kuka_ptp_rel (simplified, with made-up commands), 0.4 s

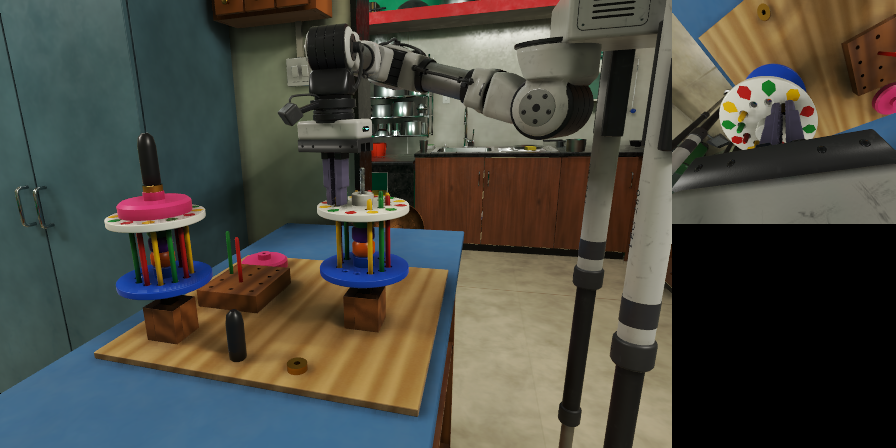R joints 31 105 -82 123 -73 88 18, 569 213 1039, 0 0 -100, 97 -26 -1, 7. Torso joints 686. Base. Camera 351 862 1172, 31 -92 -25, -95 -31 -4

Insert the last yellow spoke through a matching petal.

PTP_REL {A1 0.00, A2 -0.03, A3 -0.05, A4 0.03, A5 -0.05, A6 -0.04, A7 0.01}
GRIP(16.5)
